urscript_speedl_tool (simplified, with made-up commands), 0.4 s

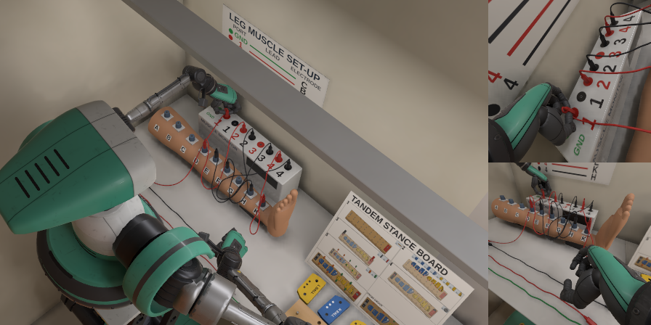R 7 1483 757, -40 86 31, 61 0 80, 11, tips 17 28 106, 17 66 108, 6 44 74, -10 40 66, -22 39 60. L 18 1461 1252, 1 100 2, -99 2 -13, 0, tips 16 -38 104, 18 -60 108, 6 -44 66, -10 -42 58, -22 -41 53. Base. Camera 2420, 5 81 58, 100 -6 0

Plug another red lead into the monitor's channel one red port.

right: speedl(in_tool([0.000, 0.000, 0.000, 0.00, 0.00, 0.00]), a=5)
right: rq_move(224)
right: set_thumb([0.000, 0.000, 0.000])
right: set_index([0.000, 0.000, 0.000])
right: set_middle([0.000, 0.000, 0.000])
right: set_ring([0.000, 0.000, 0.000])
right: set_little([0.000, 0.000, 0.000])
left: speedl(in_tool([0.000, 0.000, 0.000, 0.00, 0.00, 0.00]), a=5)
left: rq_move(217)
left: set_thumb([-0.003, 0.034, 0.009])
left: set_index([-0.005, -0.028, 0.009])
left: set_middle([0.000, 0.000, 0.009])
left: set_ring([0.000, 0.002, 0.009])
left: set_little([-0.001, 0.001, 0.009])
set_base([0.000, 0.000, 0.000])
